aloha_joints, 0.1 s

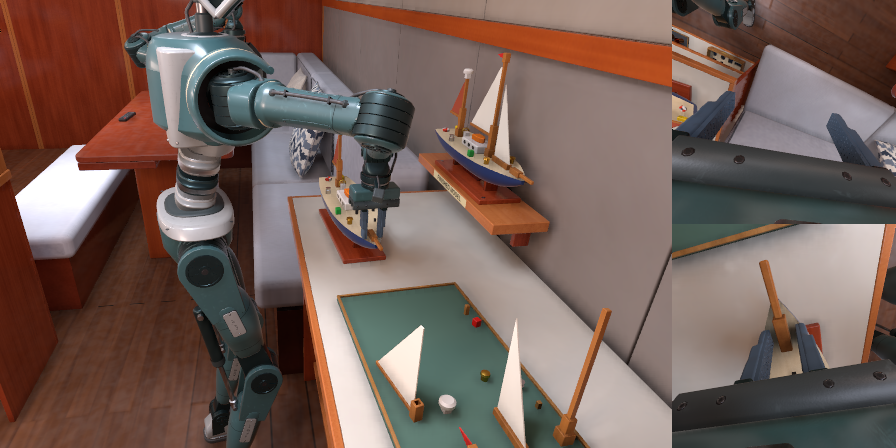R joints 95 57 -122 123 76 -66 -14, 351 -233 108, 0 0 -100, -99 13 0, 28. L joints 89 122 -60 130 -69 111 -168, 174 458 360, 1 -1 -100, 0 100 -1, 110. Torso joints 483. Base. Camera -106 -1139 629, 33 83 -44, 93 -36 2
[1.556, 2.135, -1.042, 2.276, -1.201, 1.943, -2.925, 1.00, 1.662, 0.990, -2.128, 2.154, 1.334, -1.144, -0.236, 0.26, 0.483, 0.000, 0.000, 0.000]

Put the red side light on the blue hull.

[1.557, 2.136, -1.043, 2.276, -1.202, 1.943, -2.926, 1.00, 1.689, 0.997, -2.127, 2.167, 1.355, -1.157, -0.240, 0.26, 0.483, 0.000, 0.000, 0.000]
